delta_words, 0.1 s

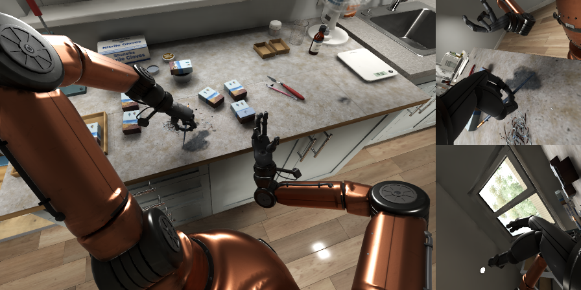R 135 409 343, 0 -100 -1, -28 0 96, 71, tips 12 -2 105, 20 81 105, 5 81 106, -9 33 55. L -108 536 435, -1 100 0, -100 -1 -2, 0, tips 15 -32 90, 16 -45 92, 5 -37 54, -9 -35 49. Camera 568, 0 82 57, 100 0 0

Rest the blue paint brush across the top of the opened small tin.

R right 0t500500500i500500500m500500500r500501499 L left 4 up 43 away 11 ccw 3 open 1t500496499i501504498m500500500r500500500
